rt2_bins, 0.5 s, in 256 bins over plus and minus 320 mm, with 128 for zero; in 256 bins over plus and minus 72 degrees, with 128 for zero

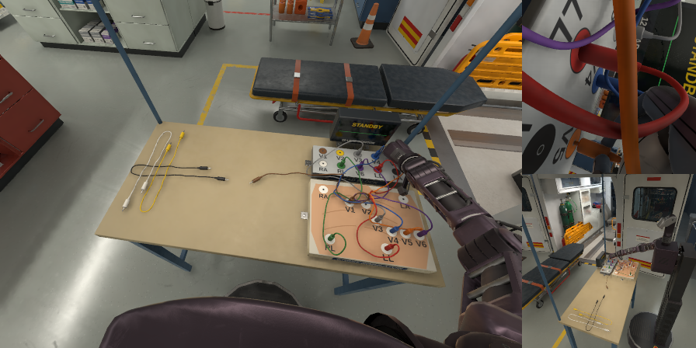R 646 -395 913, 65 -54 -53, 64 77 0, 4, tips 15 24 92, 16 44 93, 6 38 53, -8 36 48, -18 35 43. Base. Head 8 57. Camera 120 7 1491, 54 8 -84, 14 -99 0

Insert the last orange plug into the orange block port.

0 128 126 132 130 131 128 227 128 125 129 126 136 130 128 128 131 128 128 131 128 128 130 128 128 128 128 128
